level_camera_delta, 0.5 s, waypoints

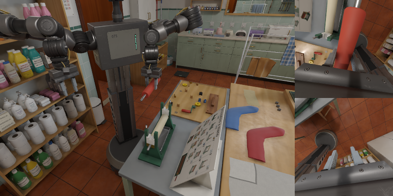R -385 384 658, 0 100 -1, -65 0 -76, 42. L 13 467 831, 0 100 0, -93 0 37, 43. Base. Camera 1614, -1 55 83, 100 3 0

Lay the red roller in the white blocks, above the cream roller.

R504499501500500500500 L504498502500500500490 B500500485
